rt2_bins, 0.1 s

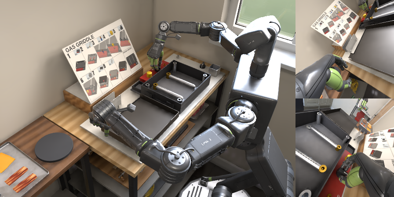R 540 -312 977, -6 -8 -100, 21 97 -9, 21, tips 15 29 125, 24 65 126, 7 64 125, -10 40 58, -22 40 54. L 542 322 1055, 2 0 -100, -66 75 -1, 36, tips 15 -22 124, 24 -72 125, 6 -73 125, -10 -40 66, -22 -39 59. Base. Camera 85 1051 1929, 27 -72 -64, -93 -37 2

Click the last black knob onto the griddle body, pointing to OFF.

0 128 128 131 128 128 128 201 128 128 128 128 128 128 128 128 128 128 128 129 129 127 130 128 128 128 128 128 128 159 128 128 128 128 128 128 128 128 128 128 128 128 128 128 128 128 128 128
